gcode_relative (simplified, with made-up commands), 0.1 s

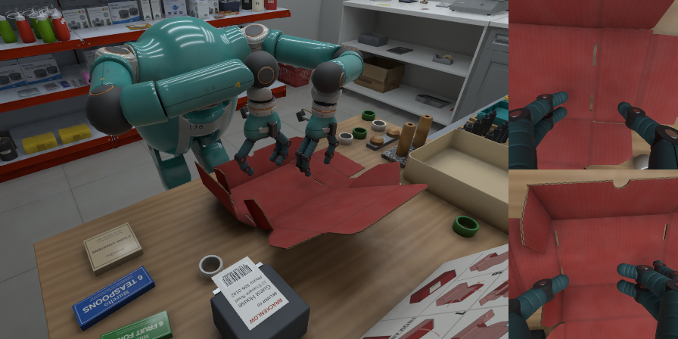R 518 -48 901, 1 3 -100, 0 100 3, 59, tips 0 -39 137, 12 37 138, -12 37 138. L 539 117 852, 2 -4 -100, -2 100 -4, 66, tips 0 41 145, 12 -41 147, -12 -43 147. Base. Camera 1023 -424 1335, -67 47 -58, 58 82 -2

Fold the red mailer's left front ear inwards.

T1 G91 G1 X0.0 Y-0.1 Z-0.4 A0.0 B0.0 C0.0 S59.4
T2 G91 G1 X0.0 Y0.0 Z0.0 A0.0 B0.0 C0.0 S78.4
